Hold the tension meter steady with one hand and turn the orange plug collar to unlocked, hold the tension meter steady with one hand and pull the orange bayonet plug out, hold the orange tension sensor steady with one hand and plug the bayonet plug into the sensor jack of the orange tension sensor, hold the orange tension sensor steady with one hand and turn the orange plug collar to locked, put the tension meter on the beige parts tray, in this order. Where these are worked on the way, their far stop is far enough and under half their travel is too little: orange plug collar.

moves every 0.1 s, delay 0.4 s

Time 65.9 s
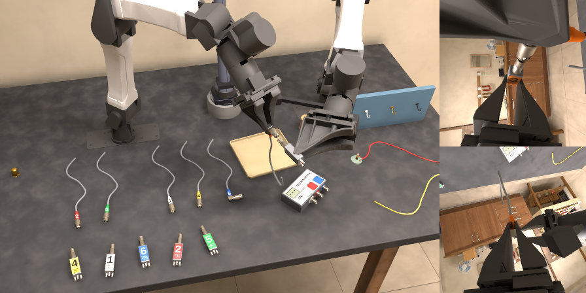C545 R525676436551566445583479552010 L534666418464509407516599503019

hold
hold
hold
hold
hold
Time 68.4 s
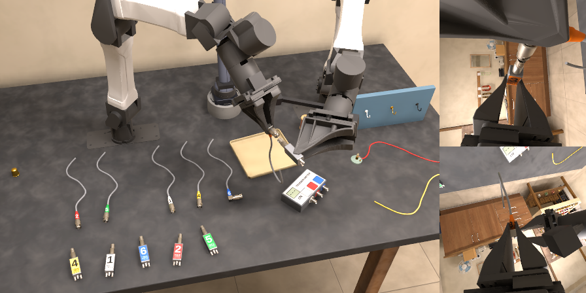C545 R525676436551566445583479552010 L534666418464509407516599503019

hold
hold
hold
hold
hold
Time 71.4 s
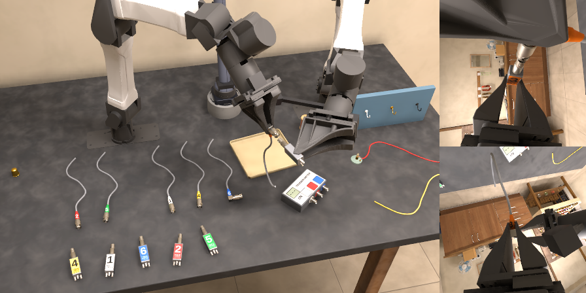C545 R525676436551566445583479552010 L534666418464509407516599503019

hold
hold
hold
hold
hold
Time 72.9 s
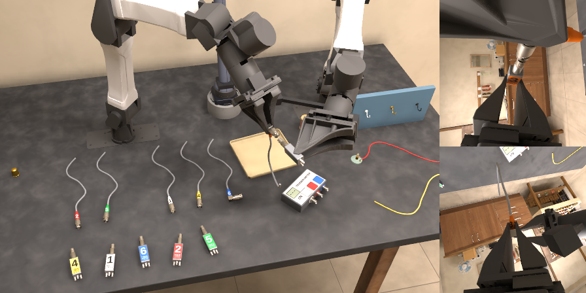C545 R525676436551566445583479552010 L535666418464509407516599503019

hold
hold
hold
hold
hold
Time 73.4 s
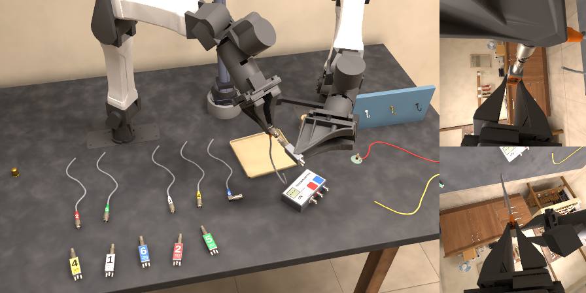C545 R525676436551566445583479552010 L535666418464509407516599503019

hold
R501497498 L501493502497500501500
R500496499499501499500 L501495500498500501500
R499496499 L499494501498501501500
R499496498498502500500 L497493503497503501500
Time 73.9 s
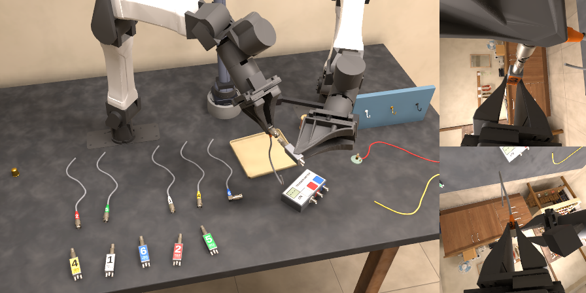C545 R525676436551566445583479552010 L535666418464509407516599503019

L494492505497505501500
L492491506497507501500
L492491507498507501500
R499496498499501499500 L492491507498507501500
L491491508498508501500
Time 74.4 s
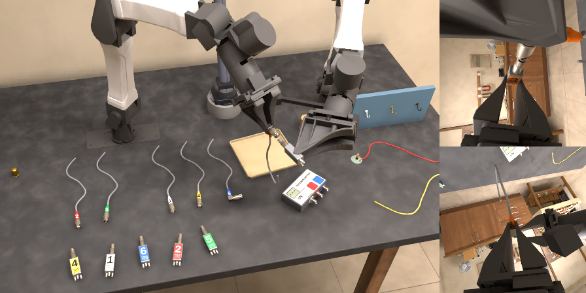C545 R525676436551566445583479552010 L534666418464509407516599503019

L490490510498509501500
L490491510
L490491509
hold
hold
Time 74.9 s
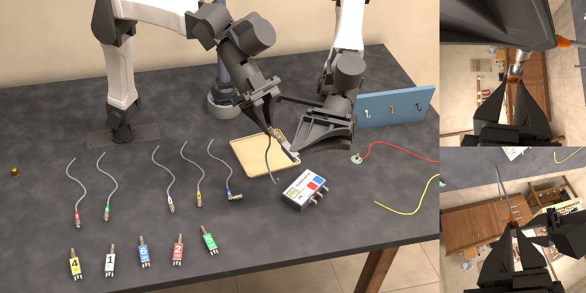C545 R525676436550566444583479551010 L533666419459509409516599502019

hold
hold
hold
hold
hold
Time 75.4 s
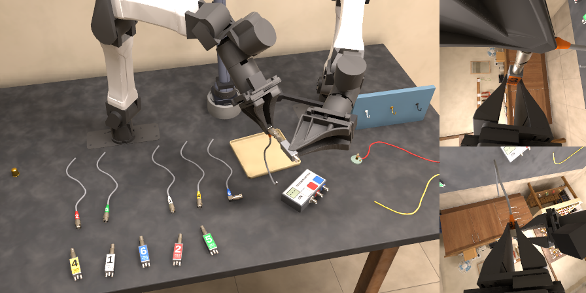C545 R525676436551566445583479551010 L532666420457509410516599502019

hold
hold
hold
hold
hold
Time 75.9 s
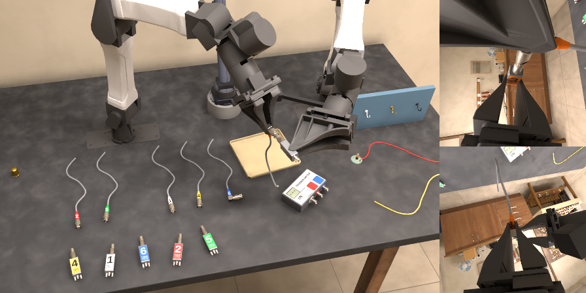C545 R525676436551566445583479551010 L532666420457509410516599502019

hold
hold
hold
hold
hold
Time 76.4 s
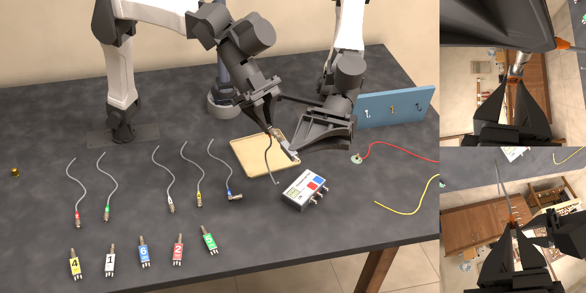C545 R525676436551566445583479551010 L531666420457509410516599502019

hold
hold
hold
hold
hold
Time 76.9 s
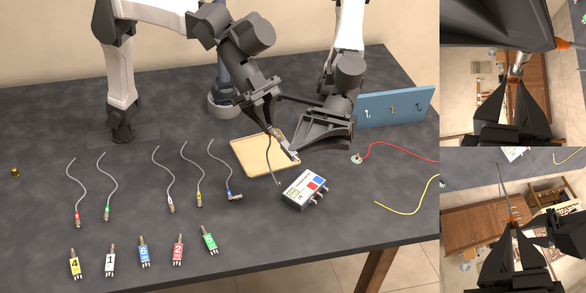C545 R525676436551566445583479551010 L531666420457509410516599502019

hold
hold
hold
hold
hold
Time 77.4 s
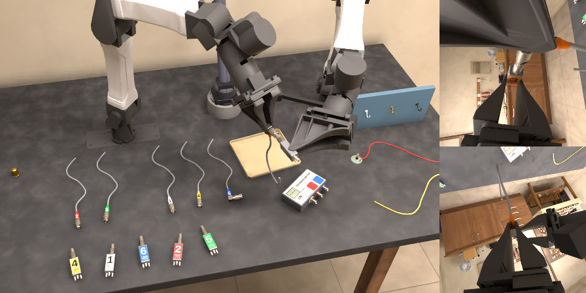C545 R525676436551566445583479551010 L531666420457509410516599502019

hold
hold
hold
hold
hold
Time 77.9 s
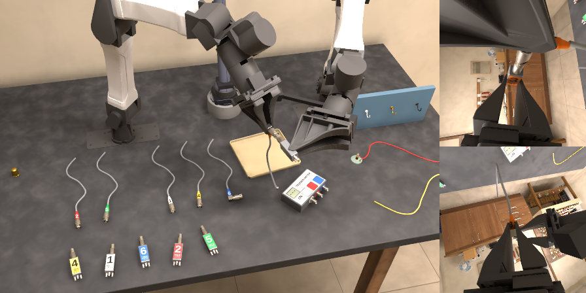C545 R525676436551566445583479551010 L531666420457509410516599502019

hold
hold
hold
hold
hold
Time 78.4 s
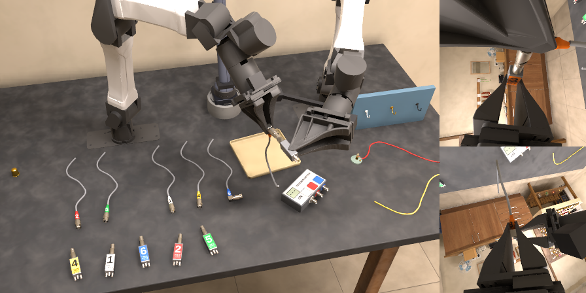C545 R525676436551566445583479551010 L531666420457509410516599502019

hold
hold
hold
hold
hold
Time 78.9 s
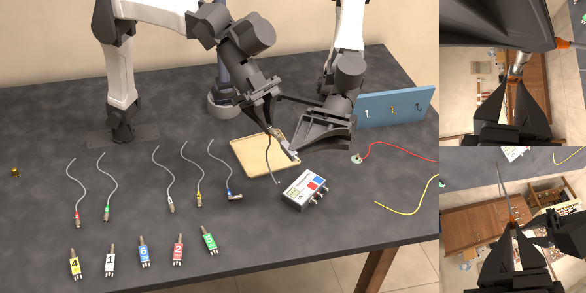C545 R525676436551566445583479551010 L531666420457509410516599502019

hold
hold
hold
hold
hold
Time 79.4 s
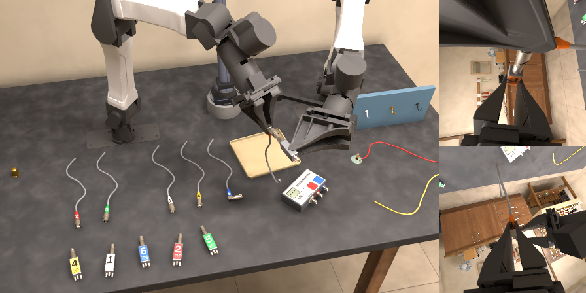C545 R525676436551566445583479551010 L531666420457509410516599502019

R501495496498502499500 L493491507498506501500
R503491488495506497500 L488495513499509501500
R507486479492510495500 L481499519501513501500
R510482472488514494500 L475500525502516501500
R514477467486517492500 L469501531503520501500
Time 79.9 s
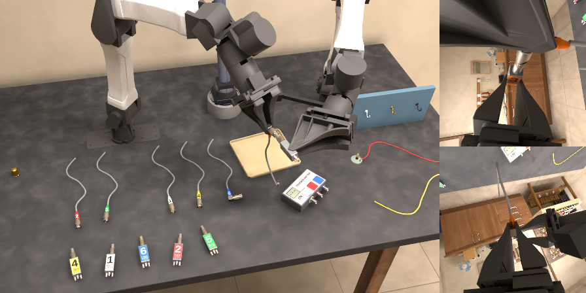C545 R525676436551566445583479551010 L531666420457509410516599502019

R522474464485516488500 L464503538504524501500
R527469460485515482500 L458504546504529501500
R526455453484515474500 L452505554505534501500
R522441445482516468500 L445505562506539502500
R520433437479518464500 L440506570507544502500
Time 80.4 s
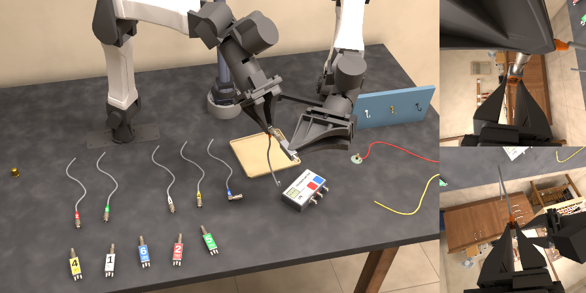C545 R525676436548566442585481549010 L531666421455509411516599502019

R519427430477519462500 L435507579508548502500
R519426423473521466500 L431508587508552502500
R520426418470523470500 L428508592509555502500
R522425416469524472500 L428509594509556502500
R523425418 L430509590509554502500
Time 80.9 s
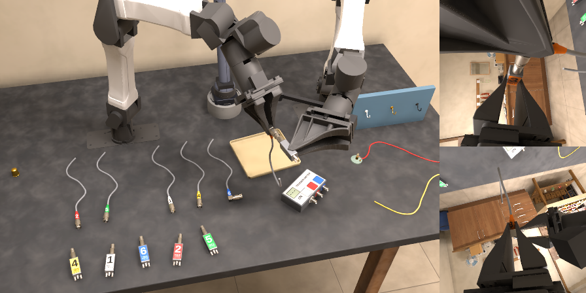C545 R525676435547564439587479545010 L530666421454509412515599502019

R523437429473520477500 L441509573507544501500
R520452444479515483500 L454508552506533501500
R514469465486509490500 L471504530503520500500
R508484484492504496500 L487500511501508500500
R505491493495502499500 L494497504500503500500
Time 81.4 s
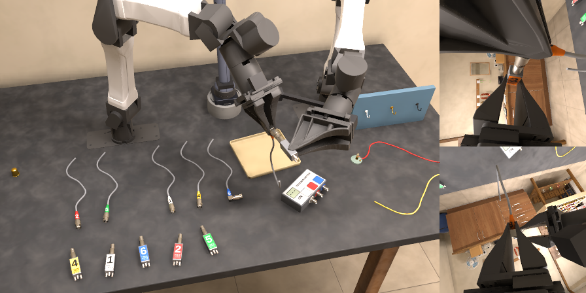C545 R526676434548564439587478545010 L529666422453508412515599501019

R503496498497500501500 L497496501499501500500
R503497498 L497495501499501500500
L496495501
hold
hold
R503496497498501499519 L496495501
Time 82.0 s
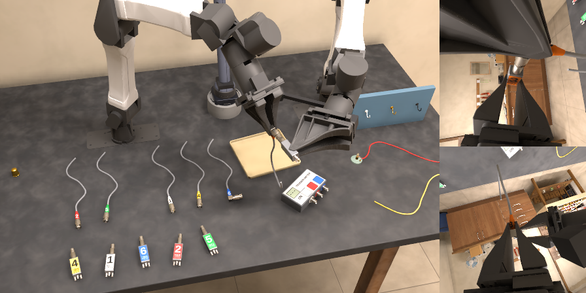C545 R526676435547565440586479546010 L531666421455509411516599502019

R504496499499500499500 L498495501499501500500
R503498500500499500500 L499495500
R502501500500499502500 L500495499499500500500
R502500496500498503500
R503498492499499504500 L500495499
R504496486
R505494483498499504500
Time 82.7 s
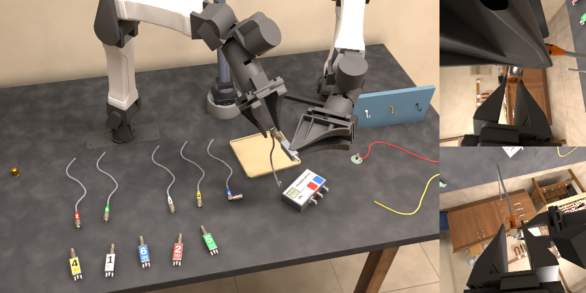C545 R526676435547565440586479546029 L532667420456509411516599502019

R503495483
R502496487499500504481
hold
R500502496
R502501498500499501496 L499495500
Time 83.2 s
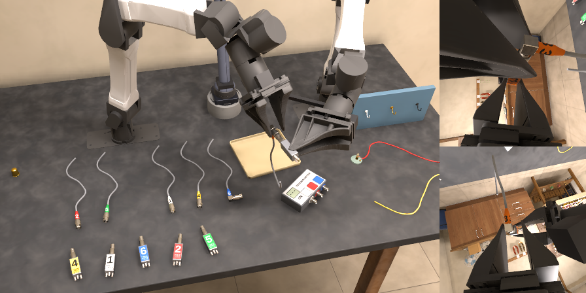C545 R528673432547564439586481547029 L532667420456509411516599502019

R504500499500499499500
R512491503503497490500
R520482507506495479500
R523477509511493467500
R523473510516493457500
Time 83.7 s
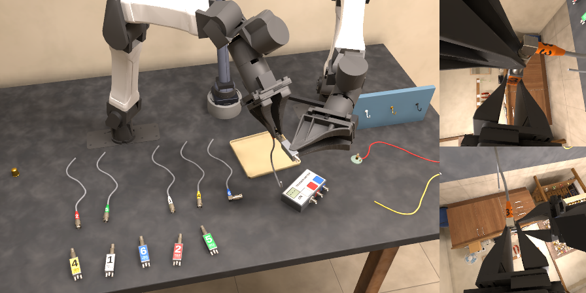C545 R528672430545565439587483546013 L532667420456509411516599502019

R521469511519492449500
R519466511521491445500
R518463510521490443500
R516460510520490443500
R513457510519490443500
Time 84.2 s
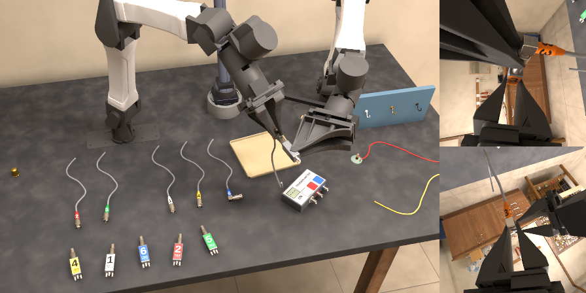C545 R529673430557561445582463544013 L532667420457510410517599503019

R509455509518490442500
R506458507518491443500
R503463505518491443500
R499465504518493445500
R497470503517494447500
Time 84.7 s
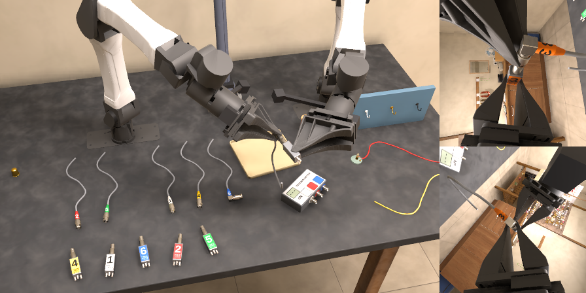C545 R529673430582540458554422531013 L533667420457510410517599503019

R498482504516496458500
R499495506514496470500
R499498506
R498497505506498488500
R499497504
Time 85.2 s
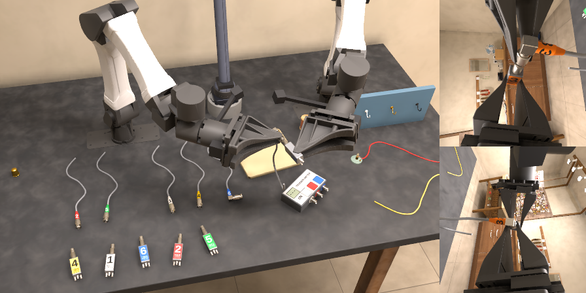C545 R529673430594499467500400504013 L534667419459510409517599504019

hold
hold
hold
R500496503500500498523 L497493501499501501500
R498495504499499499500 L500495500499500500500
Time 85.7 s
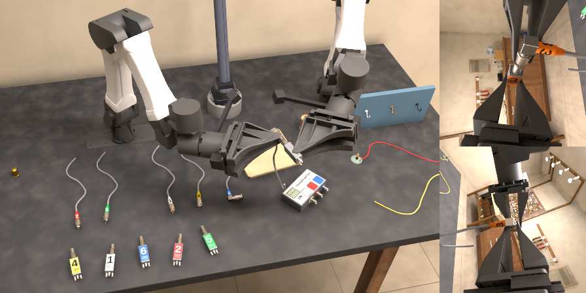C545 R529673431594485468482402495013 L533667420458511410517598504019

R495493507498498498500
R490492510498497497500 L501496500
R482493515498496497500 L501499499500499499500
R472494520498496497500 L501503498501499497500
R460493520498495497500 L500512498504499491500
R450493519498495497500 L498522496508499482500
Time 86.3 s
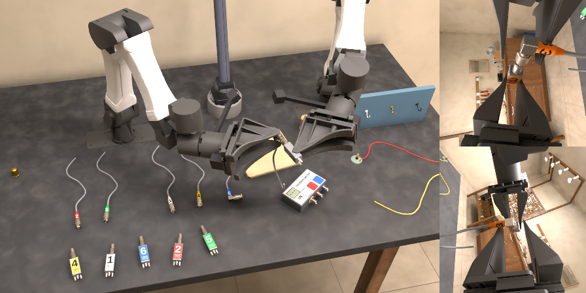C545 R529673431594484468482402494036 L533667420458511410517598504019

R440493517499494498500 L490529496511502471500
R434494516499494499500 L480533496513506460500
R430496515501493501500 L471534498513510451500
R430498515502493502500 L468537500514514446500
R432496514502493503500 L470539502514518442500
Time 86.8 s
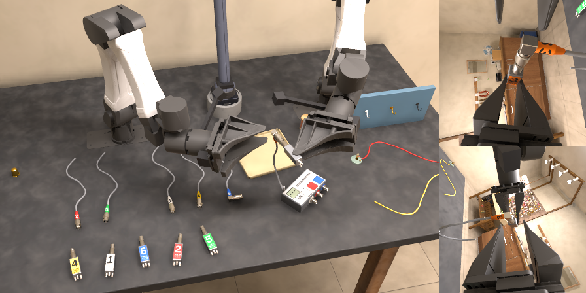C545 R520674434594484470482402494036 L534670419460515410522597507019

R435493513501494504500 L475541503514520441500
R441488510498496504500 L480541505514522441500
R449485508496498504500 L483540506513524443500
R465487507496498504500 L480536501509523449500
R479490507496498503500 L477534494505521458500
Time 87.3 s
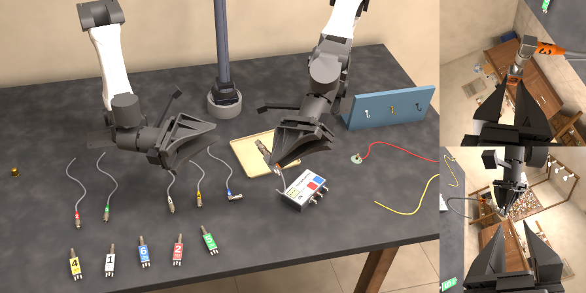C545 R493673434594486468483402493036 L520675416462542417563577510019

L479547492502516468500
R497492506 L483565492500511476500
L490582497501508480500
L494592498501505483500
L496592497501504486500
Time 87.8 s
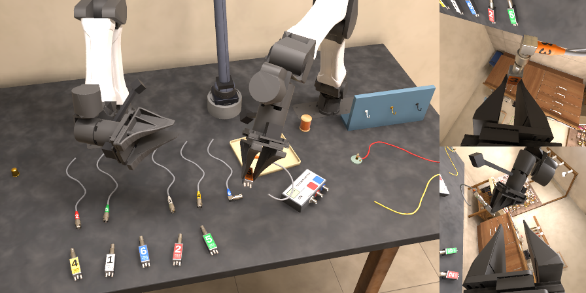C545 R475670433593488465486401495036 L508683413472565429593536496019

L497584496501503489500
L497565495499503493500
L497546494
L497530495497502499500
L497521496497501499500
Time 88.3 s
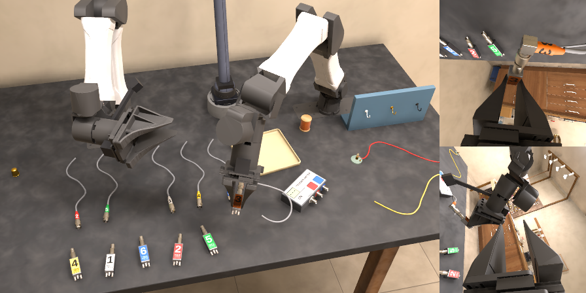C545 R474670434594489467487401495036 L502710414483575437598508484019

L497516496
L498515498499501499519
hold
L500513500500501498500
L500513501
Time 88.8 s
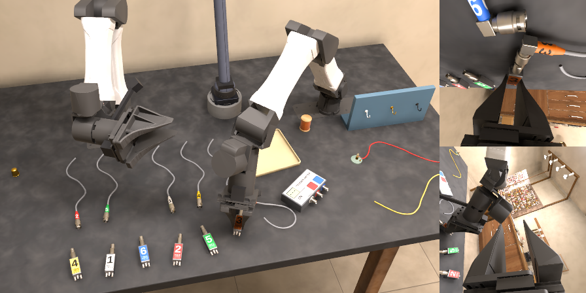C545 R474670434594489467487401495036 L502728414486578439598503482019

hold
hold
hold
hold
L501497502500501499500
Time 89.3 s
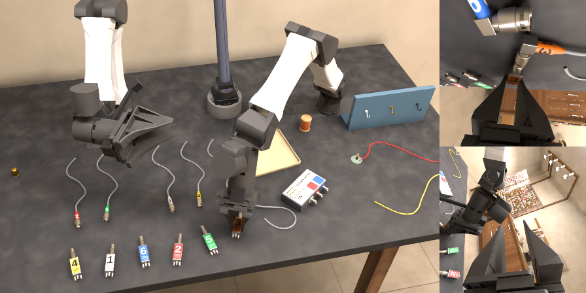C545 R474670434594489467487401495036 L502728413486577437598503482032

L502481502500502500500
L502469502499505501500
L503459504497508501500
L509448507493514503500
L519442511490520504537
L537451521488525504500
L552467529489528502500
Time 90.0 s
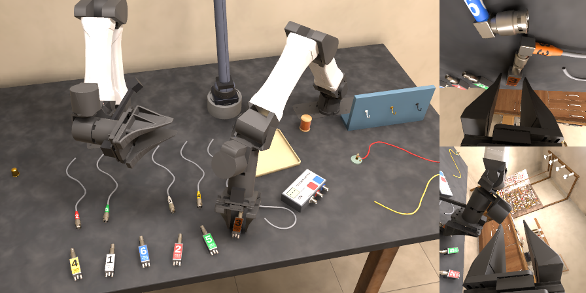C545 R474670434594489467487401495036 L503728414486577438598503481038

L561485533489531501500
L563497534488533500500
L562503534488531500500
L558504531487528501500
L544502525488521501500
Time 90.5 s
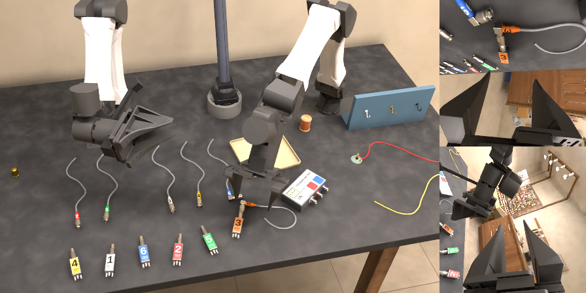C545 R474670434594489467487401495036 L515713421471571436592503462075

L528499517
L511496508
hold
hold
hold
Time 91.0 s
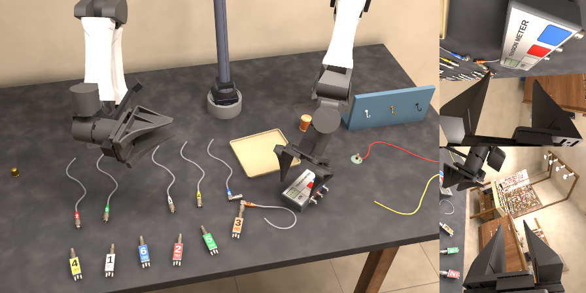C545 R474670434594489467487401496036 L541717434458568440581499441075

L498499495497500501500
L498504491497497501500
L496512489
L494521488
L493531490
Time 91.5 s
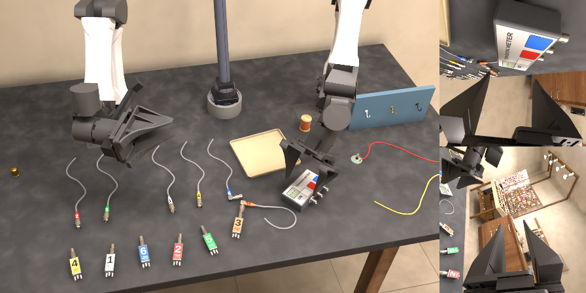C545 R474670434594489467487401496036 L542717435453565440577497436075

L493535494502499499500
L494529496502499499500
L496522497
L501524504
hold
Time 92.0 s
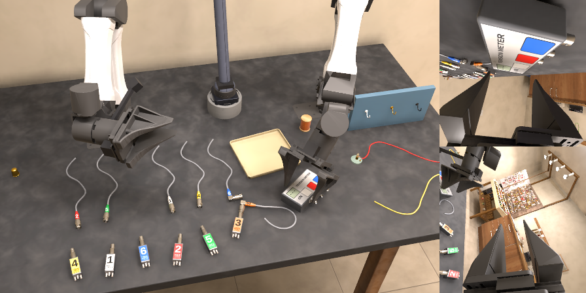C545 R474670434594489467487401496036 L541721432454564438578496437075

hold
L506524512508499496460
L506524512508499496460
L508524511507498495460
L510523509507497494460
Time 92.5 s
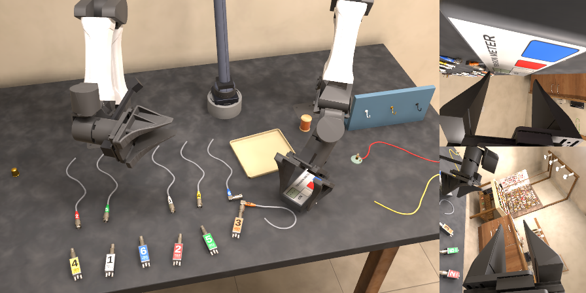C545 R474670434594489467487401496036 L538722429451559436577495437075

L511522509
L511522508506497494500
hold
hold
L508505503503498496540
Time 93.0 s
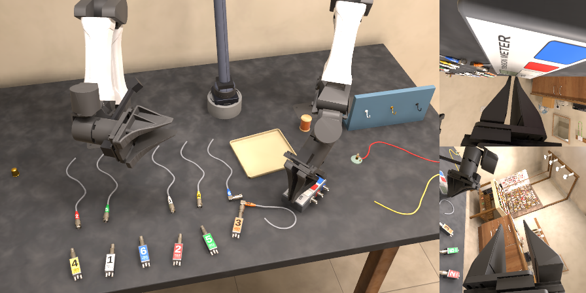C545 R474670434594489467487401496036 L536722429450559437577497436007

L505491500501499497540
L507485502502500497540
L509482507503500496540
L512480510503500496531
L514480511501499496500
L513483507
hold
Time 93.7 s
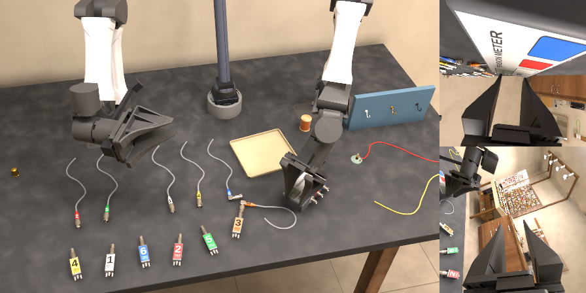C545 R474670434594489467487401496036 L537722429452560436577495437044

hold
hold
L504492498
hold
L503492497
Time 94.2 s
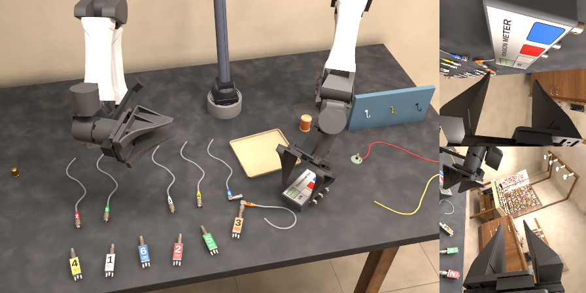C545 R474670434594489467487401496036 L540717432453563438577495437075

L502498498499498500500
L500504499501498500500
L497508498
L495510497
L494515496500498501500
L494520495500499501500
L495524496
L497527497501499500500
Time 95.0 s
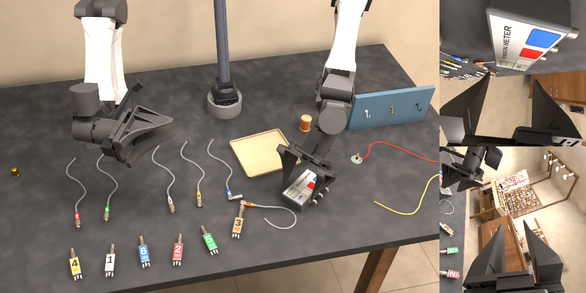C545 R474670434594489467487401496036 L540718433454564439577495437075

L498525499
L498519501502499500500
hold
hold
L499506500
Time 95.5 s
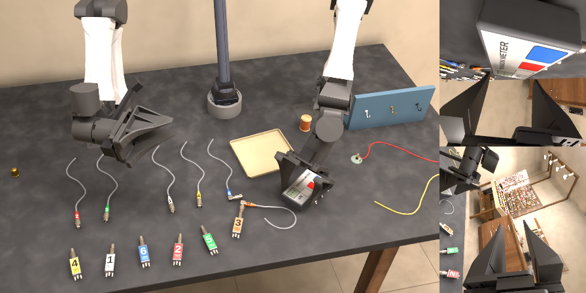C545 R474670434594489467487401496036 L539724432454565439578496437075

hold
L499507501501500500460
L499507502501500500460
L500507501501499499460
L500507501501499499490
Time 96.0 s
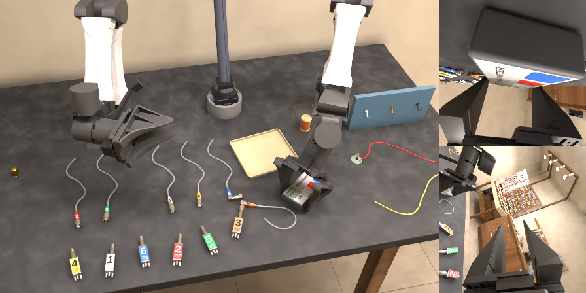C545 R474670434594489467487401496036 L539727432454565440578497437075

L500507501501499499490
L500507501501499499490
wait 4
L500497500500500500500
L499486500500501500500
L495475505500503500500
L489465513500506500500
L479458526499510501500
L468457537497514502500
L461464550497516502500
L458476560498517502500
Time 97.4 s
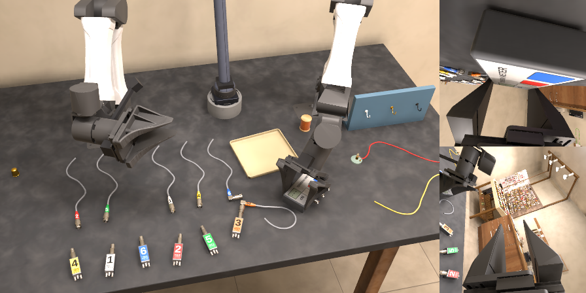C545 R474670434594489467487401496036 L539726432454566440578497437060

L459489569500519501500
L461500572502519500500
L462502565500518501500
L462500554498516503500
L470506540498512503500
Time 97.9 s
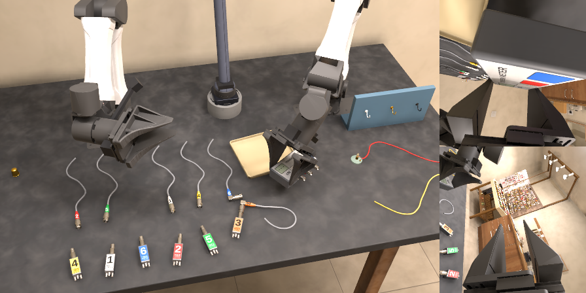C545 R474670434594489467487401496036 L527713444445563445568496426060

L479514527498508503500
L488518515499504502500
L494521507499502501500
L497521502499500500500
L499521500499499500500
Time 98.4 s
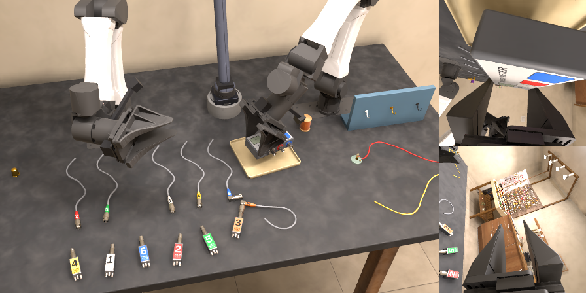C545 R474670434594489467487401496036 L512714468433564463546497411060

L499518501499499500500
L500514500499499500500
L498508499
hold
hold
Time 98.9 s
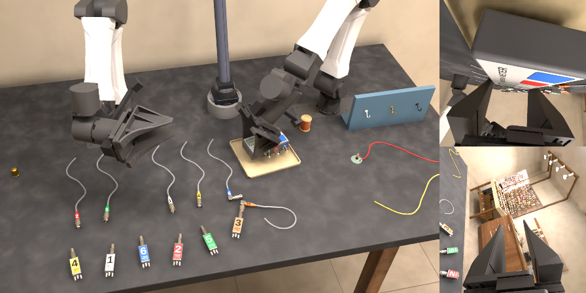C545 R474670434594489467487401496036 L511723474432566467542498409060

hold
hold
L501503501501500499515
L501498501500500500500
L502494502501500499500
